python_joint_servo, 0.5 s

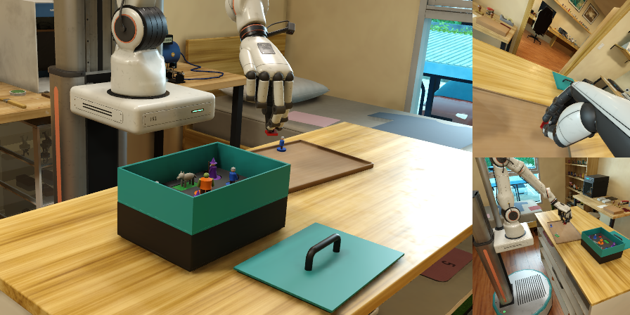R joints -13 -5 142 122 -30 -75, 508 31 978, 4 0 -100, 89 -46 4, 4, tips 22 53 176, 34 76 178, 9 80 178, -14 60 80, -31 59 72. Torso joints 559. Base. Camera 1324 -1031 1314, -62 72 -31, 74 67 6
arm.servo_j([-0.234, -0.089, 2.472, 2.129, -0.531, -1.305])
arm.gripper.move(0.004)
arm.move_thumb(0.022, 0.053, 0.176)
arm.move_index(0.034, 0.076, 0.178)
arm.move_middle(0.009, 0.080, 0.178)
arm.move_ring(-0.014, 0.060, 0.080)
arm.move_little(-0.031, 0.059, 0.072)
torso.move(0.559)
base.move(0.000, 0.000, 0.000)

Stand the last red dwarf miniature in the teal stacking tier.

arm.servo_j([-0.030, 0.053, 2.240, 2.320, -0.712, -1.306])
arm.gripper.move(0.000)
arm.move_thumb(0.023, 0.059, 0.174)
arm.move_index(0.033, 0.073, 0.177)
arm.move_middle(0.009, 0.077, 0.177)
arm.move_ring(-0.014, 0.062, 0.079)
